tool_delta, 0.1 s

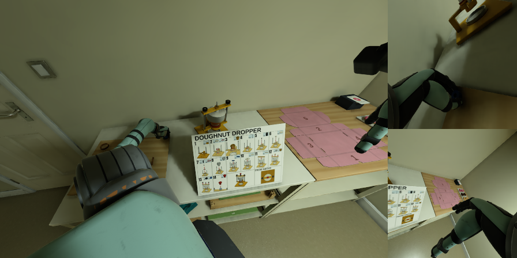R 300 173 159, 0 100 0, 79 0 61, 81, tips 13 -10 103, 18 89 104, 3 90 105. L -214 635 600, 0 100 0, -56 0 -83, 16, tips 13 -24 104, 18 -52 105, 4 -53 105. Base. Head 52 41. Camera 655, -3 69 73, 100 4 0

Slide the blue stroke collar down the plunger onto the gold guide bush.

R500500500 L500500500500500500485t500495499i500503499m500501499 B500500500
